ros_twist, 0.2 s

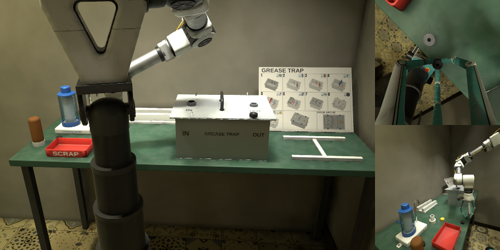R 329 -15 19, 0 0 -100, 3 -100 0, 22, tips 0 -17 198, 15 9 199, -16 9 199. Base. Camera -801 -38 610, 90 -19 -39, -22 -98 -1

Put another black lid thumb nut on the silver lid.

twist: {linear: {x: 0.001, y: 0.000, z: 0.155}, angular: {x: 0.00, y: 0.00, z: 0.00}}
gripper: {position: 0.007}
thumb: {thumb_x: 0.000, thumb_y: 0.000, thumb_z: 0.000}
index: {index_x: 0.000, index_y: 0.000, index_z: 0.000}
middle: {middle_x: 0.000, middle_y: 0.000, middle_z: 0.000}
cmd_vel: {linear: {x: 0.000, y: 0.000}, angular: {z: 0.00}}
